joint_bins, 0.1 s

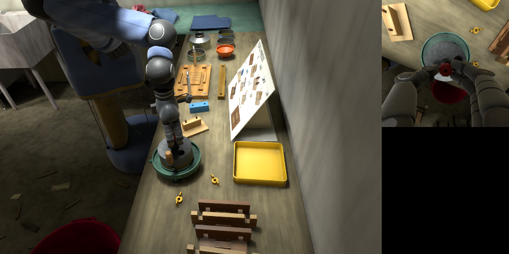R joints 23 135 -48 91 -72 40 155, 265 -960 167, 0 0 -100, 8 -100 0, 23, tips 0 -24 177, 15 22 178, -15 22 178. Torso joints 444. Base. Camera 257 -1622 796, 8 74 -67, 98 -19 -9

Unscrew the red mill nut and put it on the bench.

128 128 128 128 128 128 128 30 128 135 125 128 125 127 128 125 127 128 128 128 128
